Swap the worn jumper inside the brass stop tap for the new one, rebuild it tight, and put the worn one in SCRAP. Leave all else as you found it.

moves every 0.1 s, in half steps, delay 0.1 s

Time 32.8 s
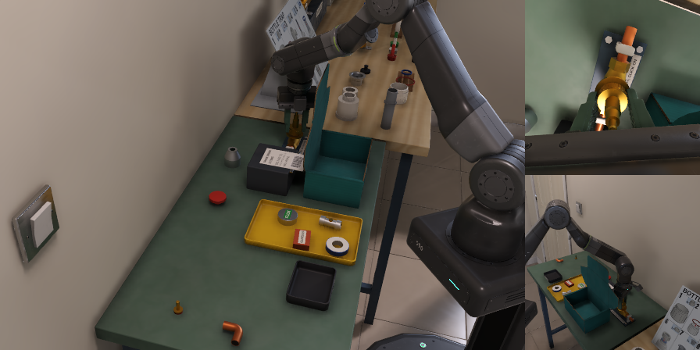C536 R536711598500600500599500515045e577593539

hold
hold
hold
hold
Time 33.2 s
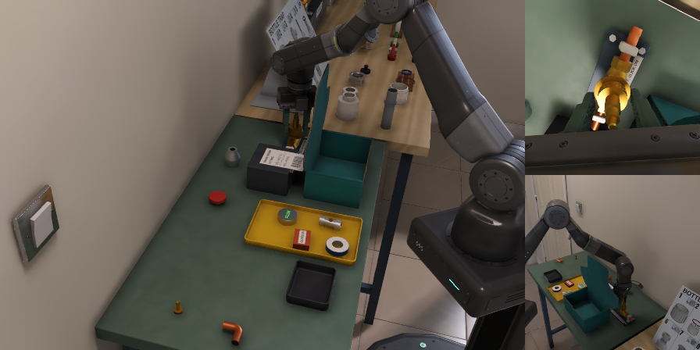C536 R536711598500600500598500520046e577593539

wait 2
R502500498500540500500
R502500498500578500500
R502498498500592502500
R502498500500594502500
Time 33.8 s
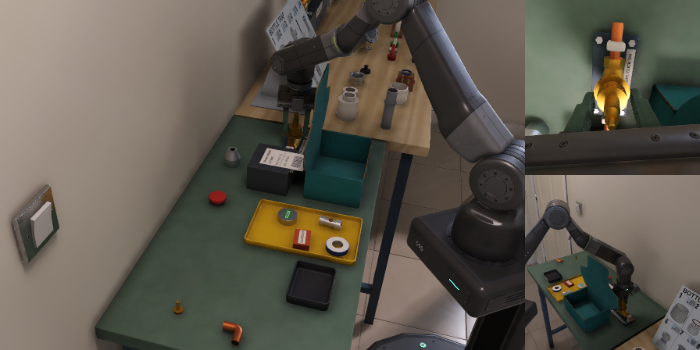C536 R536711598500600500599500483046e577593539

R502498500500596500500
R502500498500596500500
R500500498500594500500
R502498498500594500500
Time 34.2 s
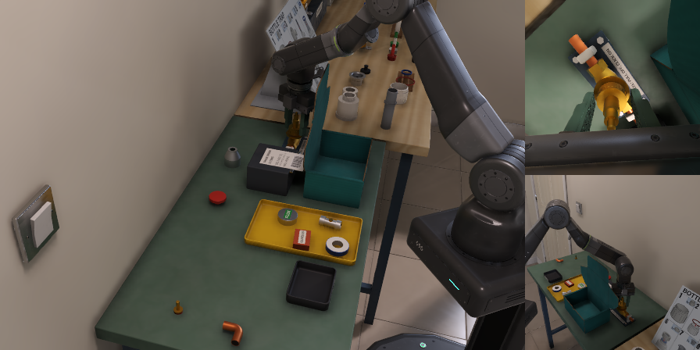C536 R536711598500600500563500422046e577593539

R502498498500594500500
R502498500500594500500
R502498500500594500500
R502500500500590500460
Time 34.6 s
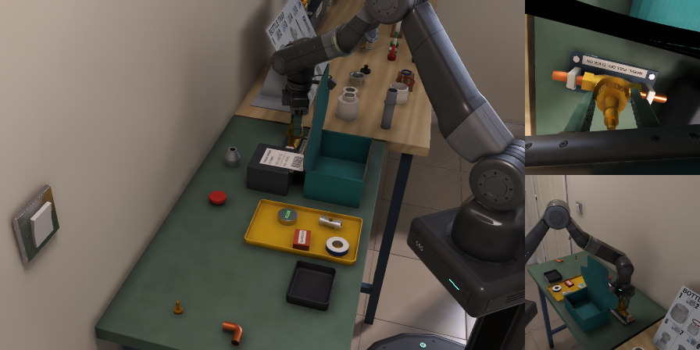C536 R536711598500600500497500400046e577593539

R502500498500564500460
R500498498500532500460
R500498498500512500500
R500498498500504500464
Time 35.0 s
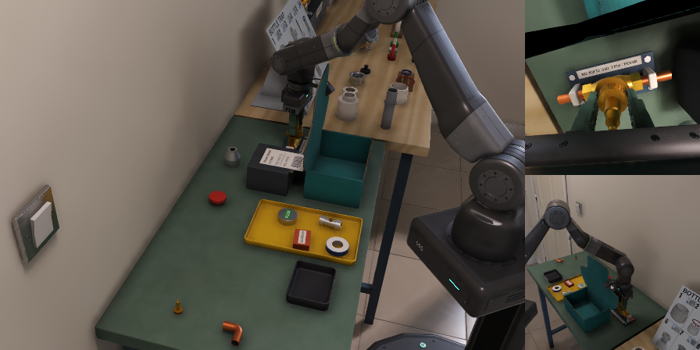C536 R536711598500600500458500409036e577594539

hold
hold
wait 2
R502498498500460502500
R502498498500420502500
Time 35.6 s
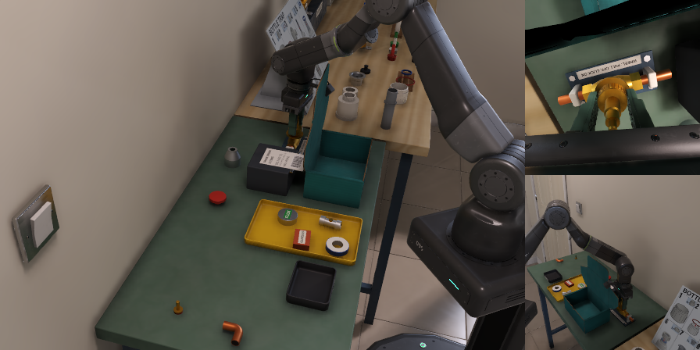C536 R536711598500600500460500408036e577594539

R500498498500406500500
R499498496500404500500
R499498496500404500500
R501498496500406500500
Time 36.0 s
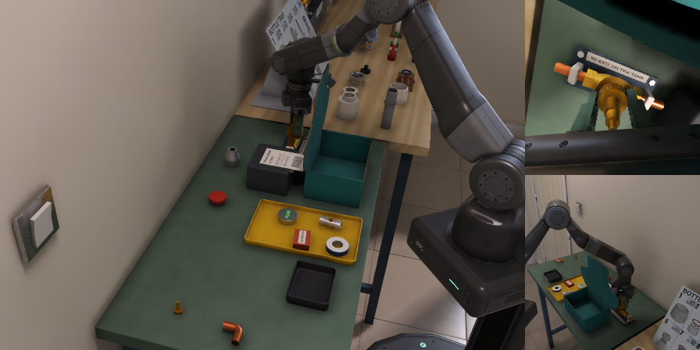C536 R536711598500600500529500404036e577593539

R501498496500406500500
R501498496500406500500
R501498496500404500500
R501498496500404500500
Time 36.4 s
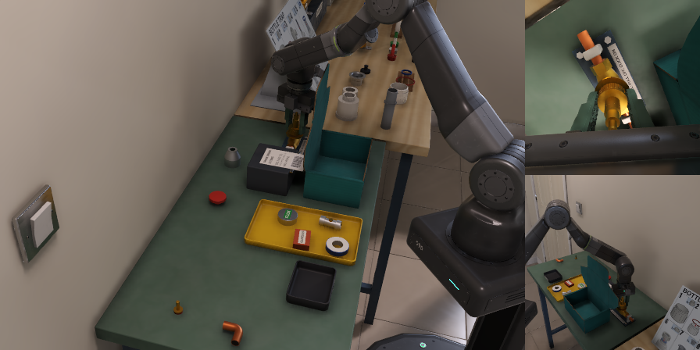C536 R536711598500600500585500447036e577593539

R501498496500406500500
R501498496500412500510
R501498496498436500500
R501498496498466500500
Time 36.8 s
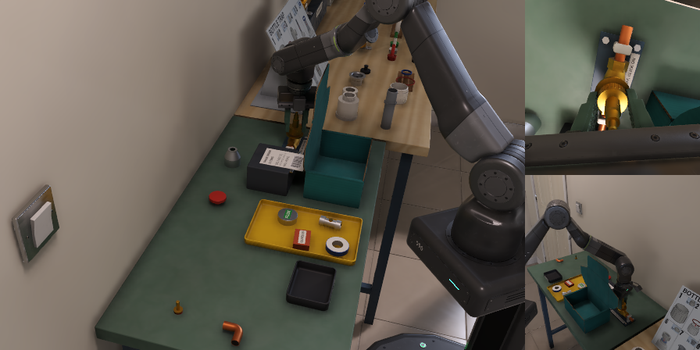C536 R536711598500600500599500511036e577593539

R501498496500488500500
R502498498
hold
hold
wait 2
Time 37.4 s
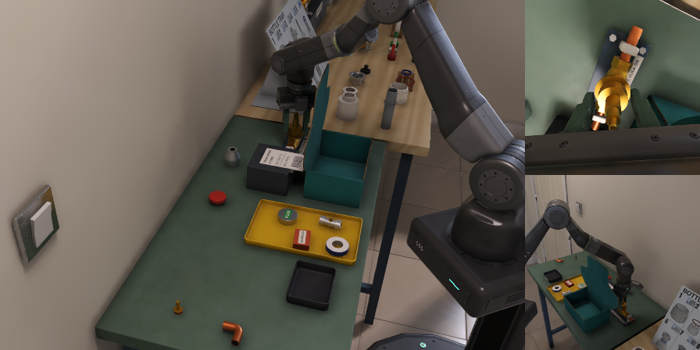C536 R536711598500600500598500520046e577593539

hold
R502498500500538500500
R502498500500578500500
R502498498500594502500
R502498498500594502500
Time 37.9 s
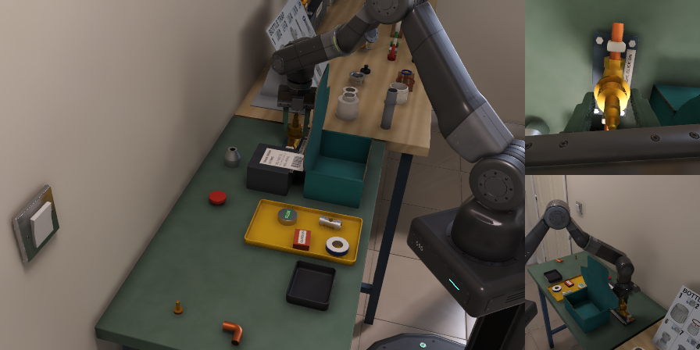C536 R536711598500600500598500483046e577593539

R502498498500594500500
R502500500500594500500
R502500498500594500500
R502498498500596500500
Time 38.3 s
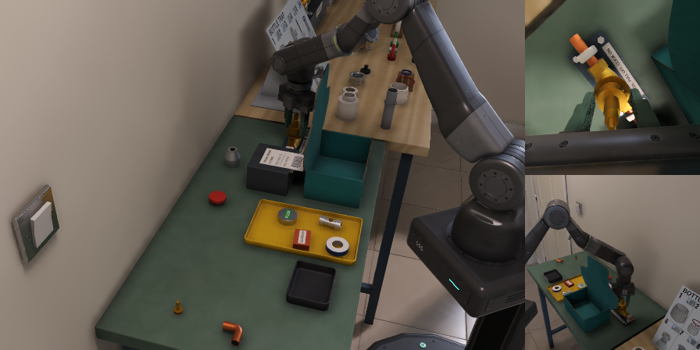C536 R536711598500600500563500423046e577593539

R502498498500596500500
R502498500500594500500
R502498500500594500500
R500498498500590500460
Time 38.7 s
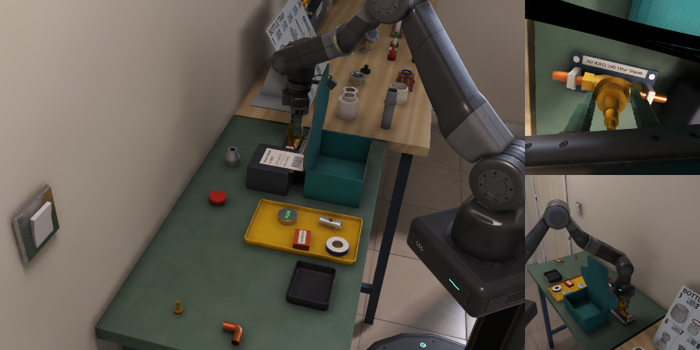C536 R536711598500600500497500400046e577593539

R500498498500562500460
R502498498500532500460
R502498500500514500500
R502498498500504500490
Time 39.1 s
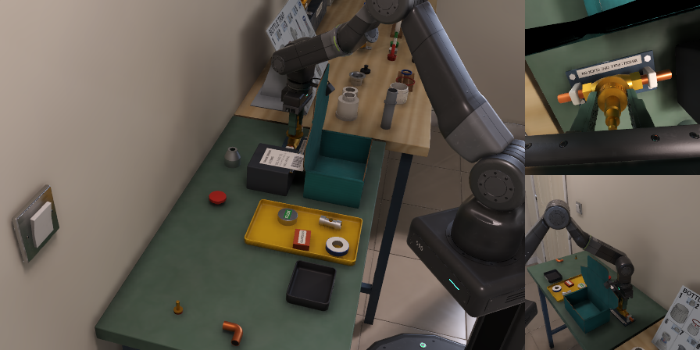C536 R536711598500600500458500409036e577593539

R502498498500500500490
R502498498500498500490
hold
R501498496500500500500
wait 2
R502498498500460500500
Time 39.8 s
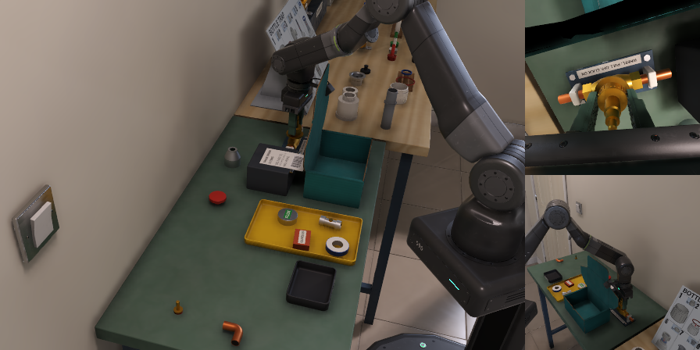C536 R536711598500600500457500410036e577593539

R502498498500420500500
R502498498500406500500
R501498496500406500500
R501498496500404500500
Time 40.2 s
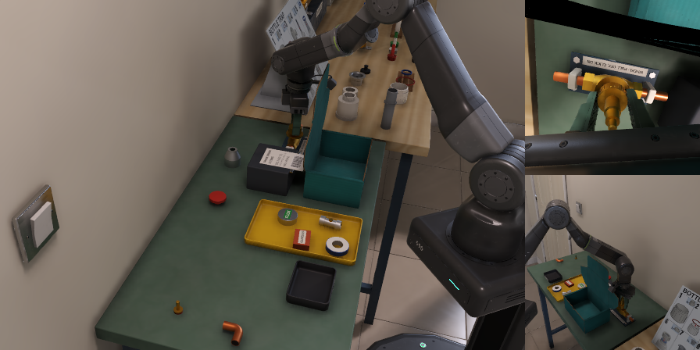C536 R536711598500600500511500401036e577593539

R501498496500404500500
R501498496500406500500
R501498496500406500500
R501498496500404500500
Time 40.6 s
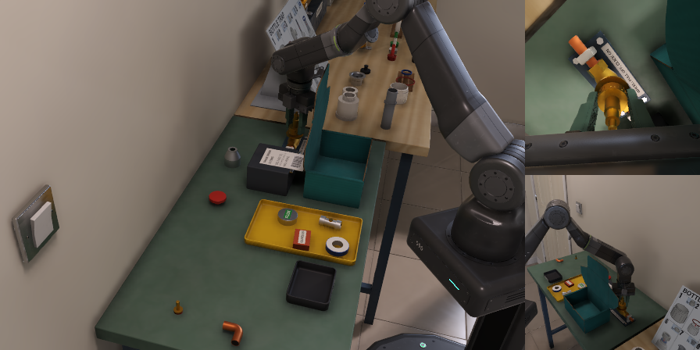C536 R536711598500600500574500432036e577593539

R501498496500404500500
R501498496500404500500
R501498496500410500510
R501498496500438500500
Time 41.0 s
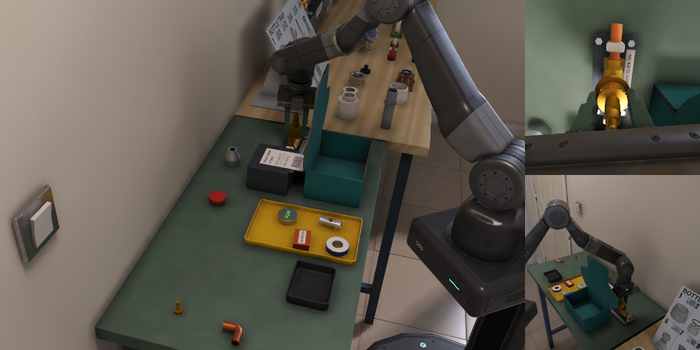C536 R536711598500600500600500497036e577593539

R501498496500468500500
R501498496500486500500
hold
R502498500
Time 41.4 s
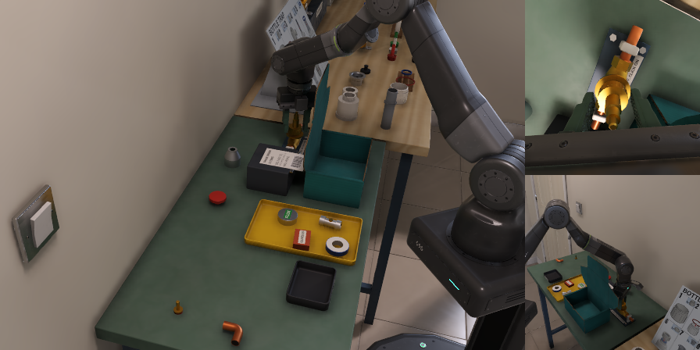C536 R536711598500600500598500521046e577593539

hold
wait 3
R502498500500540500500
R502498500500580500500
R502500498500594500500
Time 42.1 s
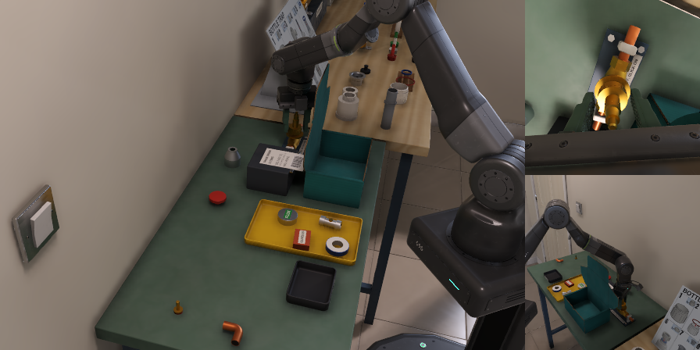C536 R536711598500600500600500509046e577593539

R502500498500594502500
R500498498500594502500
R502498500500594500500
R502498500500594500500
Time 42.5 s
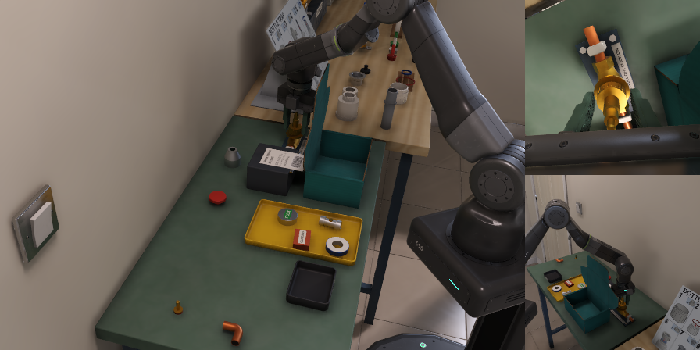C536 R536711598500600500581500442046e577593539

R502498498500594500500
R502498498500596500500
R502500498500596500500
R502500500500594500500
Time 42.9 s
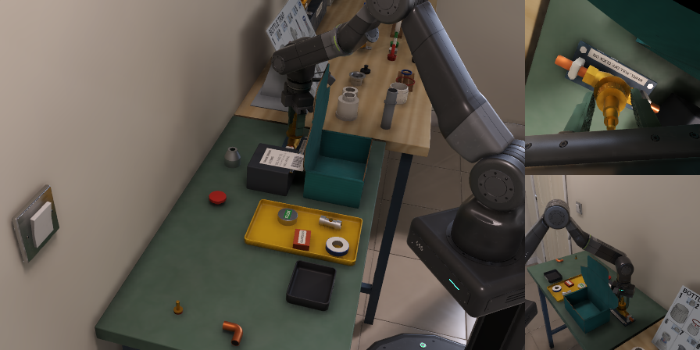C536 R536711598500600500523500403046e577593539

R502498500500588500460
R502498498500562500460
R500498498500534500460
hold
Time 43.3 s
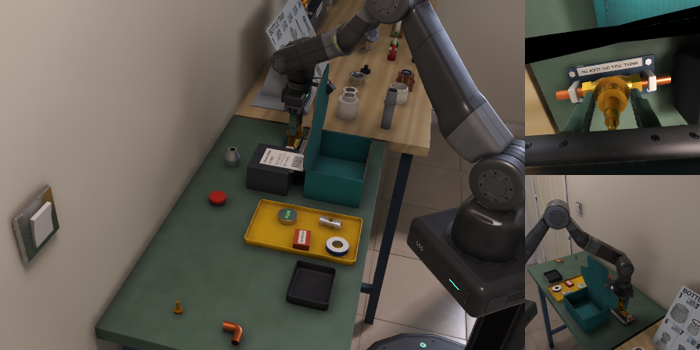C536 R536711598500600500463500407046e577593539

R502498500500502500460
R502498498500500500490
R502498498500500500490
R502498498500500500490
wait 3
R502498498500460500500
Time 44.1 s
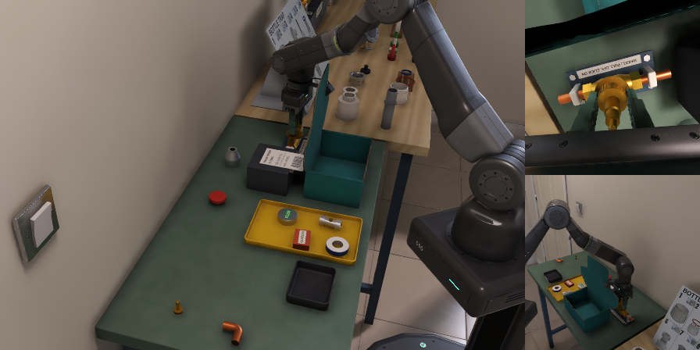C536 R536711598500600500457500409036e577593539

R502498498500420500500
R501498496500406500500
R501498496500406500500
R501498496500406500500
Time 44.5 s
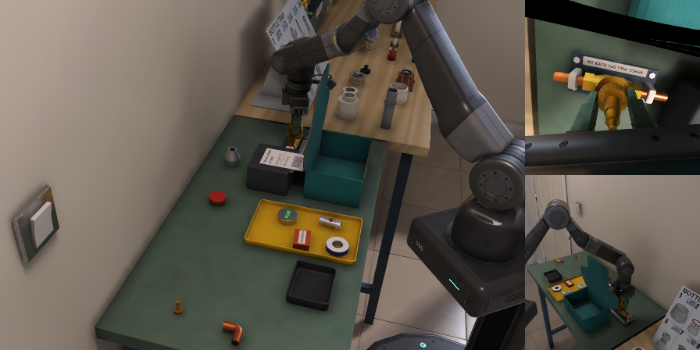C536 R536711598500600500512500401036e577593539

R501498496500406500500
R501498496500406500500
R501498496500404500500
R501498496500404500500
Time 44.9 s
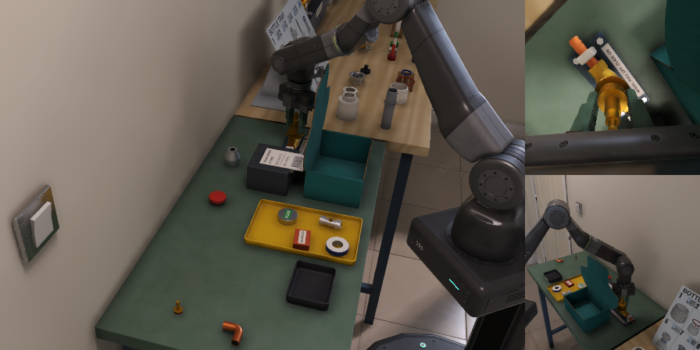C536 R536711598500600500574500432036e577593539

R501498496500406500500
R501498496500406500500
R501498496500410500510
R501498496500436500500
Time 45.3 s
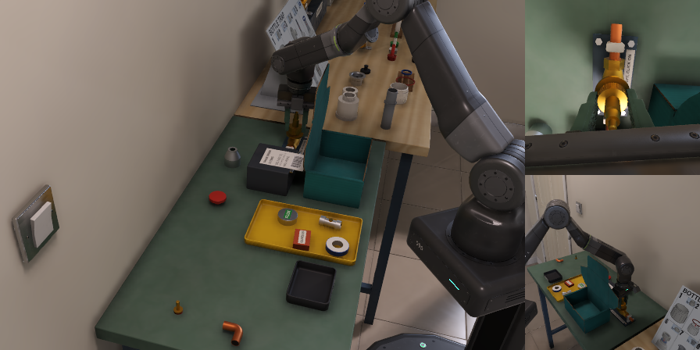C536 R536711598500600500600500497036e577593539

R501498496500466500500
hold
hold
R502498500500500500500
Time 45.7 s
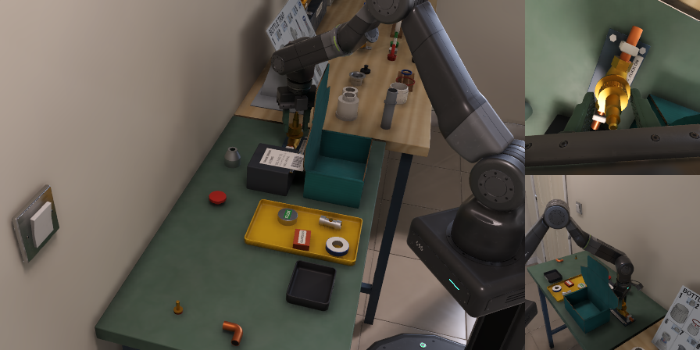C536 R536711598500600500598500520046e577593539

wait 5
R502498500
hold
hold
hold
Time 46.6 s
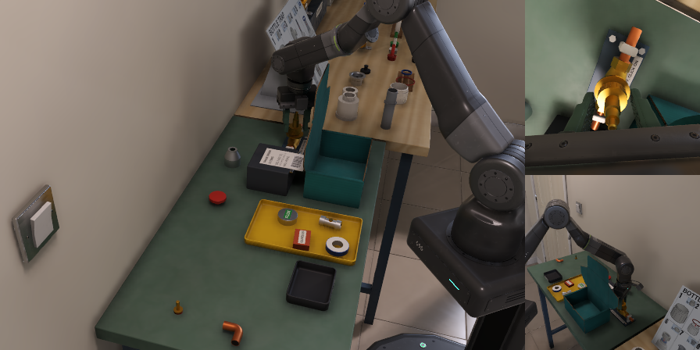C536 R536711598500600500598500520046e577593539

R502500498500540500500
R502500498500580500500
R502498500500594502500
R502498500500594502500
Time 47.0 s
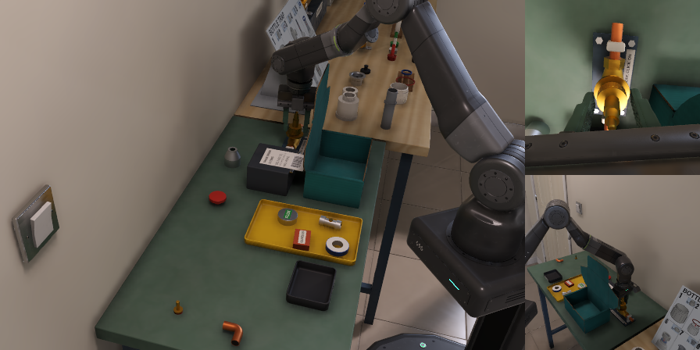C536 R536711598500600500598500482046e577593539

R502498498500594500500
R502500498500594500500
R500498498500594500500
R502498500500594500500
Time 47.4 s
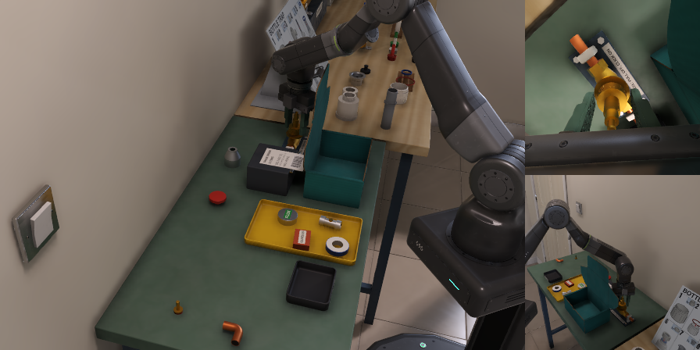C536 R536711598500600500563500422046e577593539

R502498500500594500500
R502500500500594500500
R502500498500596500500
R502498498500590500460
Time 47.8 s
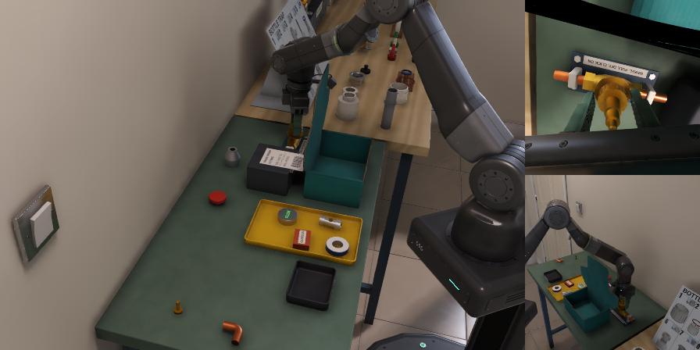C536 R536711598500600500497500400046e577593539

R502498498500562500460
R500498500500532500460
R500498500502514500500
R502498498502504500490
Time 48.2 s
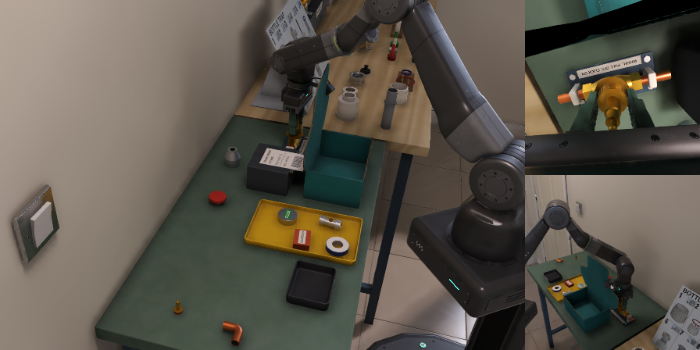C536 R536711598500600499458500409036e577593539

R502498498500500502490
R502498498500500500490
hold
hold
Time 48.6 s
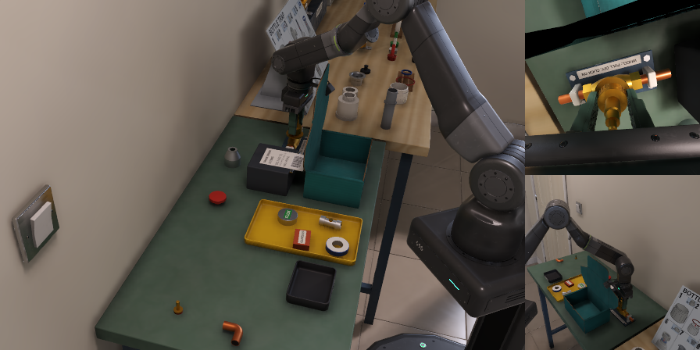C536 R536711598500600500457500410036e577593539

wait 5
R502498498500460500500
R502498498500420500500
R502498498500406500500
R501498496500406500500
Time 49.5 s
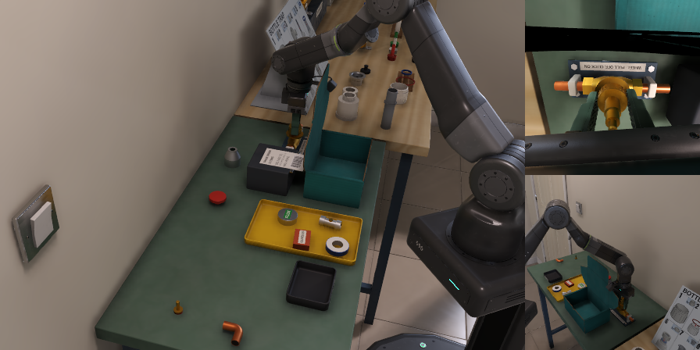C536 R536711598500600500494500400036e577593539

R501498496500404500500
R501498496500404500500
R501498496500406500500
R501498496500406500500
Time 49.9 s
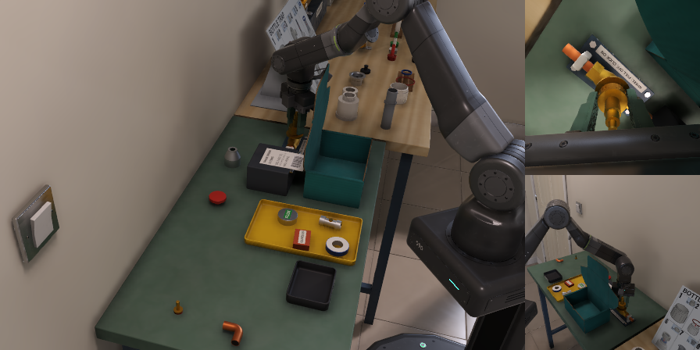C536 R536711598500600500561500421036e577593539

R501498496500406500500
R501498496500404500500
R501498496500404500500
R501498496500410500510
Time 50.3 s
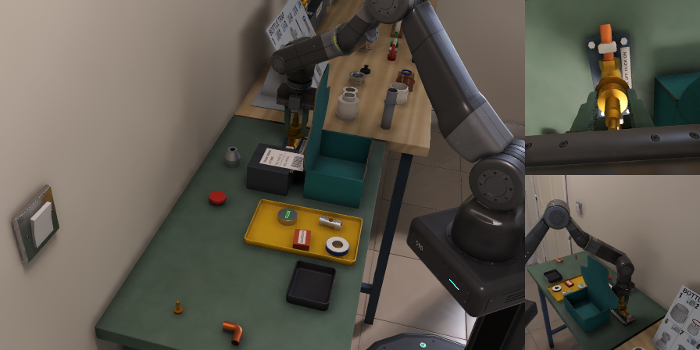C536 R536711598500600500598500480036e577593539

R501498496500438500500
R503498495498468500500
R503498495498486500500
hold
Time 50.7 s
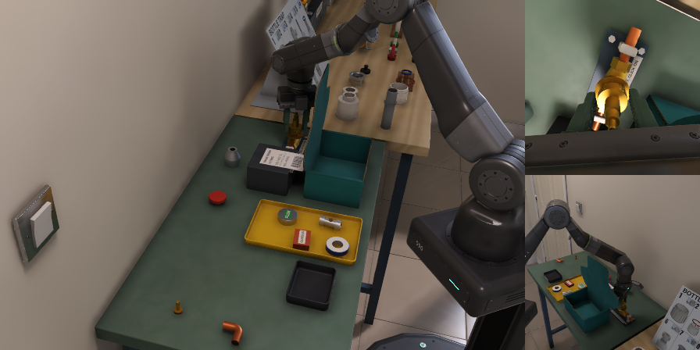C536 R536711598500600500598500520046e577593539

hold
hold
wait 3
R500498498502540500500
R500498498502580500500
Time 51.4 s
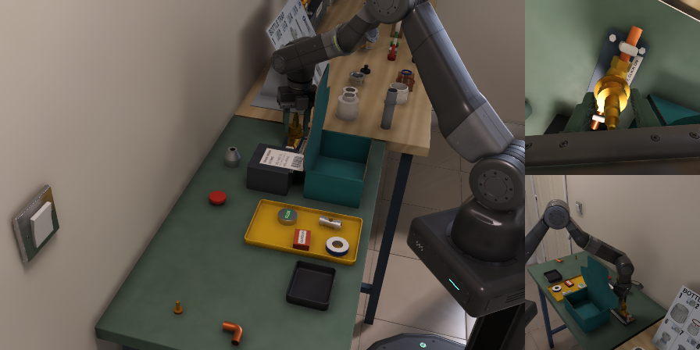C536 R536711598500600499598500521046e577593539

R502498498500594500500
R502498500500594500500
R502498500500594500500
R502498498500594502500
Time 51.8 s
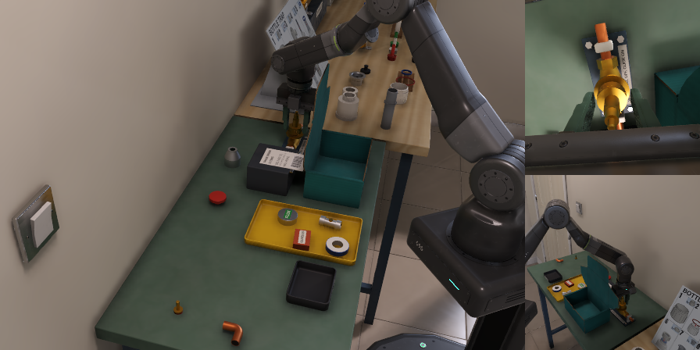C536 R536711598500600500590500457046e577593539

R502498498500596502500
R502498498500596500500
R502500500500594500500
R502500500500594500500
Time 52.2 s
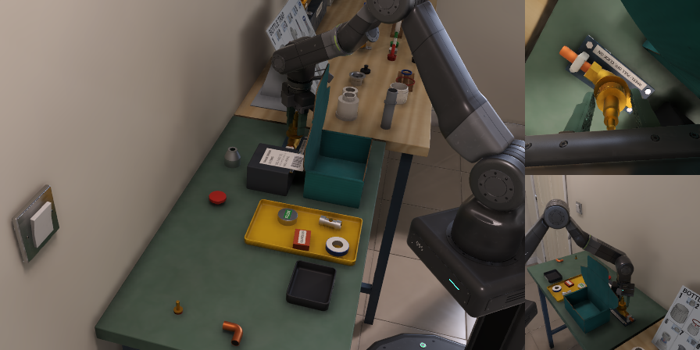C536 R536710598500600500540500408046e577593539

R502498498500594500500
R502498498500590500460
R502498498500562500460
R502498500500532500460
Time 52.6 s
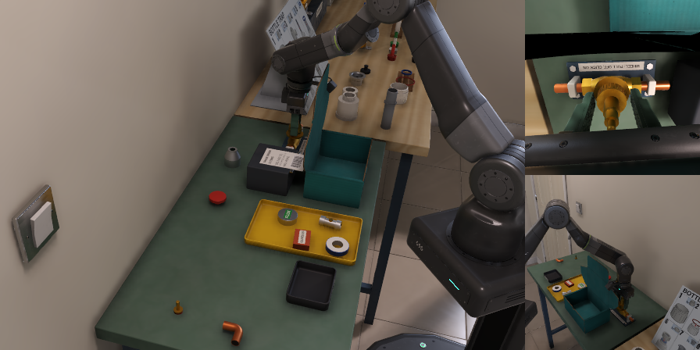C536 R536711598500600500472500404046e577593539

R500498500500514500500
hold
R502500498
R502498498500498500460
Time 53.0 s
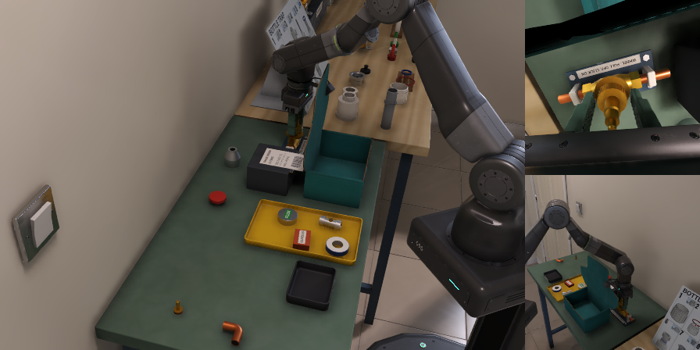C536 R536711598500600500457500410042e577593539

R501498496500498500490
R502498498500500500490
R502498498500500500490
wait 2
R502498498500460500500
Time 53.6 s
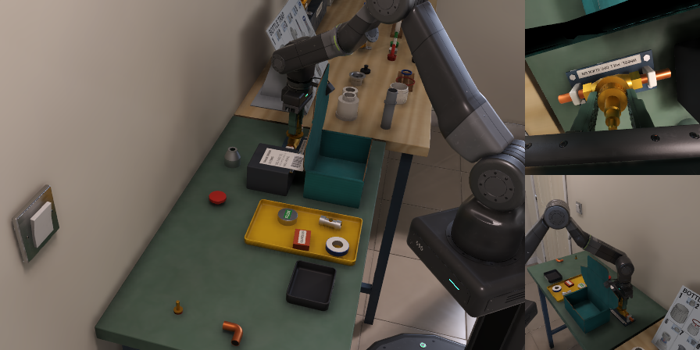C536 R536711598500600500457500409036e577593539

R501498496500420500500
R501498496500406500500
R501498496500406500500
R501498496500406500500
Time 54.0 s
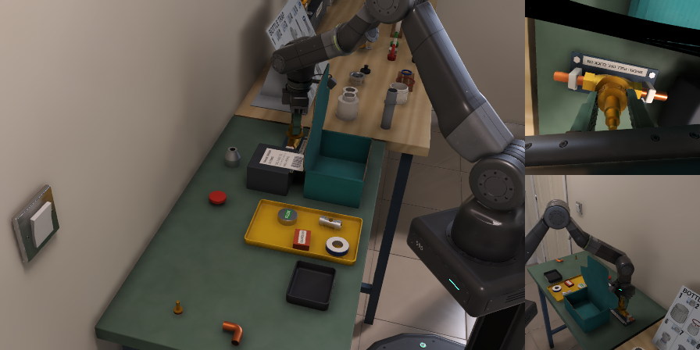C536 R536711598500600500512500401036e577593539

R501498496500404500500
R501498496500404500500
R501498496500406500500
R501498496500406500500
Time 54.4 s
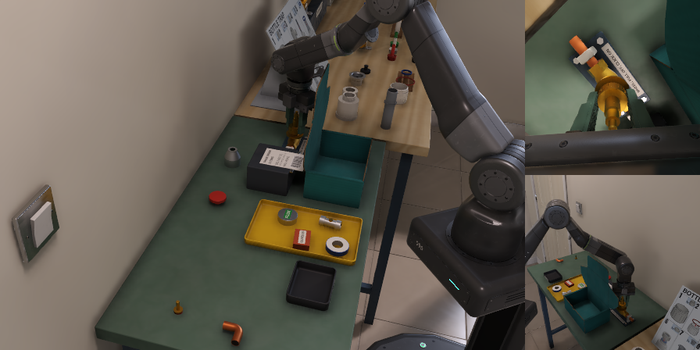C536 R536710598500600500574500433036e577593539

R501498496500404502500
R501498496500404500500
R501498496500410500510
R501498496500438500500
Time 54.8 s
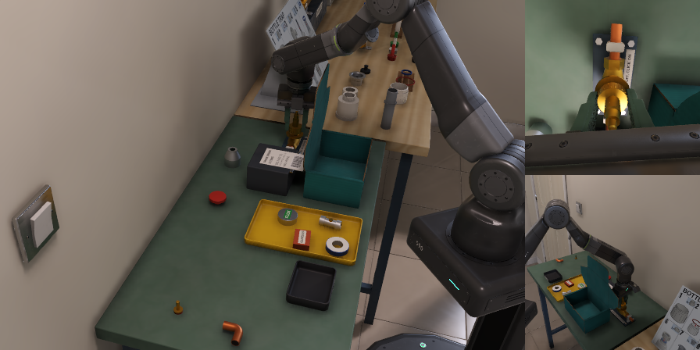C536 R536710598500600500600500497036e577593539

R501498496498466500500
hold
hold
R502498500
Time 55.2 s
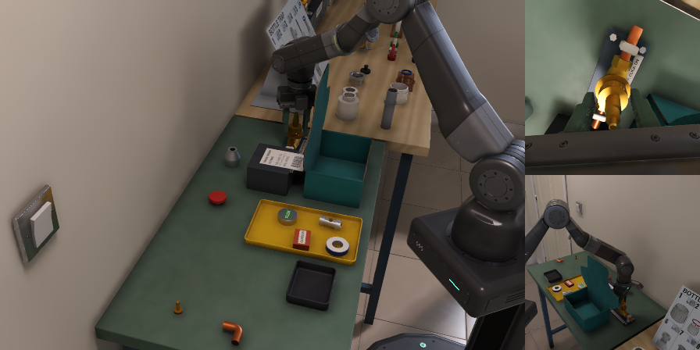C536 R536710598500600500598500520046e577593539

hold
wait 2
R502498500502538500500
R502498500502578500500
R502498498500594500500
